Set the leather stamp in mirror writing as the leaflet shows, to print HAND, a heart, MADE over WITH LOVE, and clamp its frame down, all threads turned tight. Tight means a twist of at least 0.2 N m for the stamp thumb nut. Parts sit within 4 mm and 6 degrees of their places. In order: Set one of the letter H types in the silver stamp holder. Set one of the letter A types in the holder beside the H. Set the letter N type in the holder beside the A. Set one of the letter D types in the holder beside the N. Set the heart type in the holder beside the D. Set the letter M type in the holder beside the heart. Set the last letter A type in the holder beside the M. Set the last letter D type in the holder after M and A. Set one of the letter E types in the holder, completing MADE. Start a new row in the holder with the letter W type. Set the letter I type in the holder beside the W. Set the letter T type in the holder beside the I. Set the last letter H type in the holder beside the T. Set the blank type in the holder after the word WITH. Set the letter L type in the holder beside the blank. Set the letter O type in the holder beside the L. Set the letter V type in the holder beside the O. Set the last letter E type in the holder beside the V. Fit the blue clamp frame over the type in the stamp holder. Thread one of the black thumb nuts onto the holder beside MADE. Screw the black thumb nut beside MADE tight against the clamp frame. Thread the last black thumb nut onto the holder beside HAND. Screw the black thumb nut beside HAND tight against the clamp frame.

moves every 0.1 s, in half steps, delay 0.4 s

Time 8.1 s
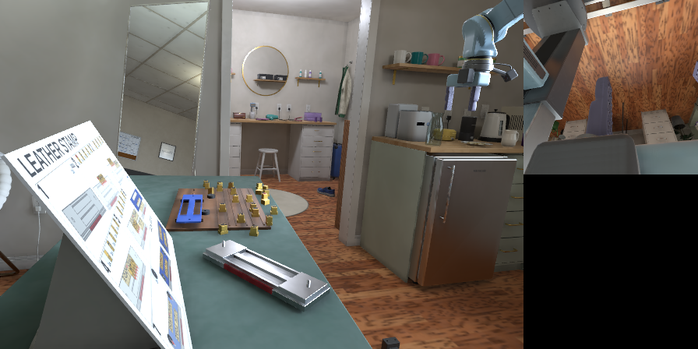C512 R642500478499600501476499597072e665422404

hold
B500498500
B500492500
B500483500
B500475500
B500467500
B500460500
B500454500
B500448500
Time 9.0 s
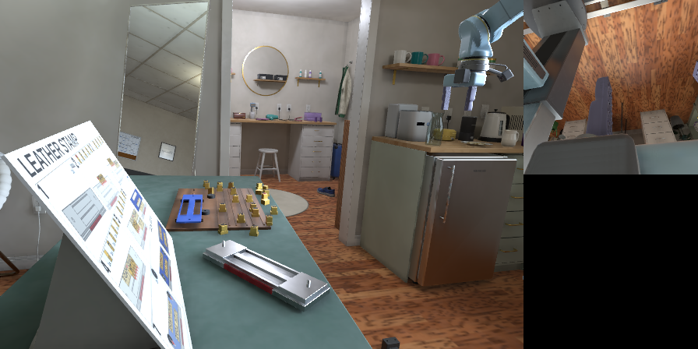C512 R640500484499600501476499597072e664422410

B500443500
B500439500
B500436500
B500433500
B500431500
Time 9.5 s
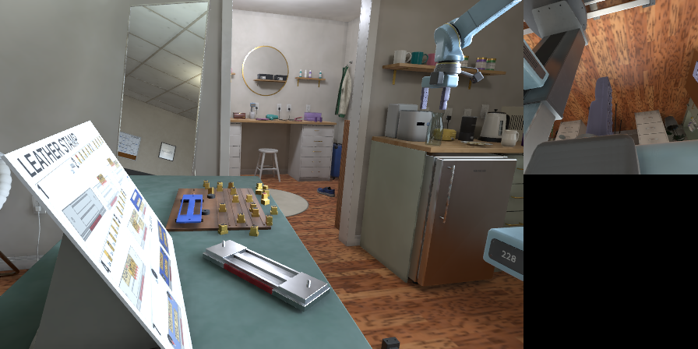C512 R633500509499600501476499597072e657422435

B500431500
B500432500
B500433500
B500437499
B500441499
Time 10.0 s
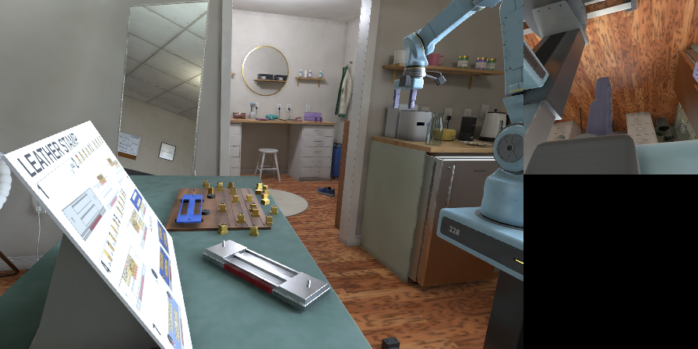C512 R625500544499600501476499597072e648422470

B500445500
B500450500
B500456500
B500464500
B500471500
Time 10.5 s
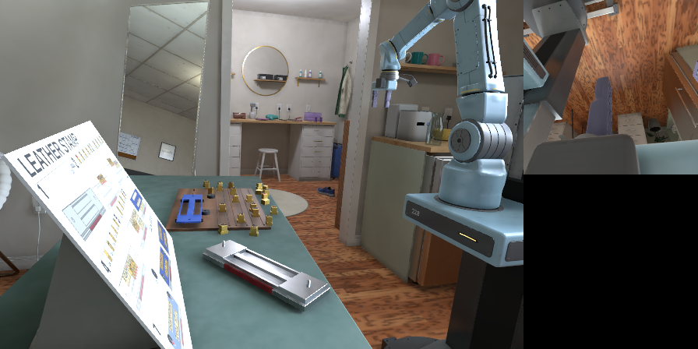C512 R616500577499600501476499597072e640422503

B500479500
B500486500
hold
hold
hold
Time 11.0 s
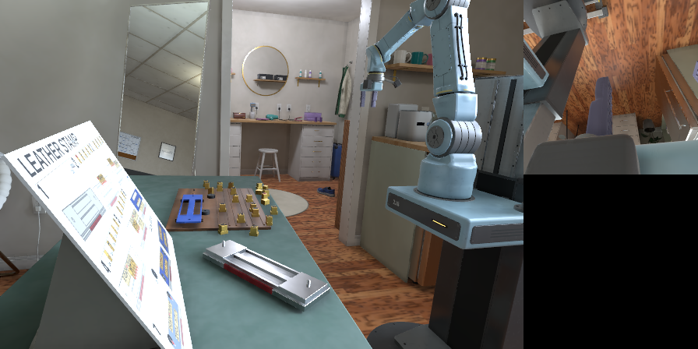C512 R612500595499600501476499597072e636422521

R486504488499498498460 B500499500
R470508476501496497460
R446514453502492495460
R426520433503488492466
R411524423504484490500
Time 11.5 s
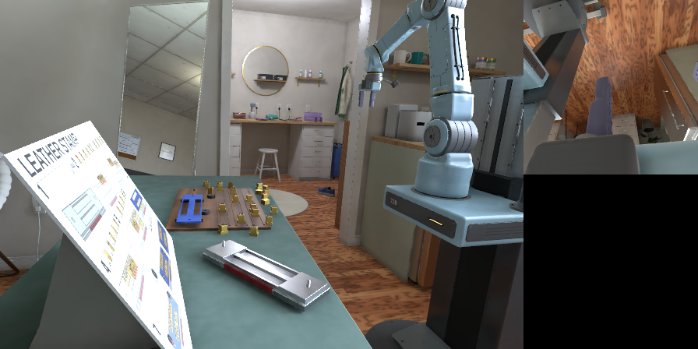C512 R610500595500600500475500597069e635422522

R408524420504484490500
R408524420502486490500
R406524420502486490500
R405524419504486490500
R404524417504484490500
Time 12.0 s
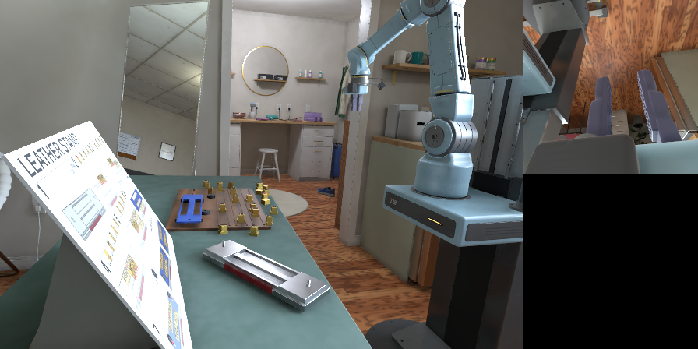C512 R590506578507600504464499593025e631421517

R405524419505484491500
R406526420505486491500
R406524420505486491500e433522517
R403524419505484491500
R404524421505484491500
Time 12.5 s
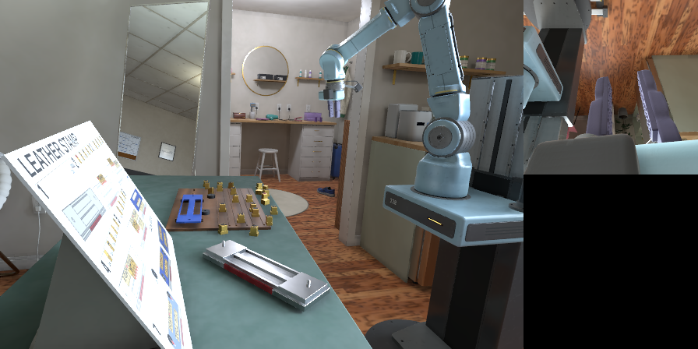C512 R564512556516598509452500588025e619423518

R405526419506486493500
R406526420506486493500
R404524421508484492500
R403524419508484492500
R405524419506486493500
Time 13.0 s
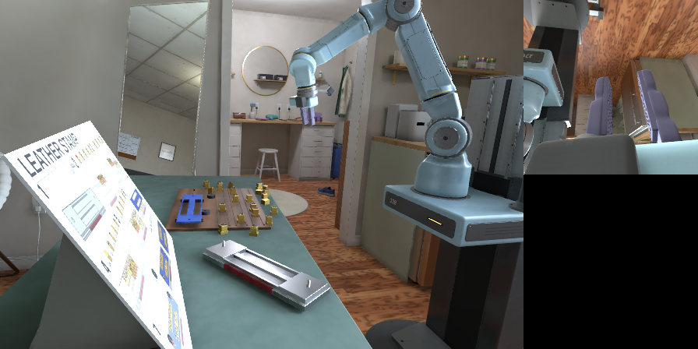C512 R538519534522596517440500580025e598431520

R406524422506486493500
R410524425508486492500e413574454
R423522435506488493500
R440516449505490496500
R460510467504494498500
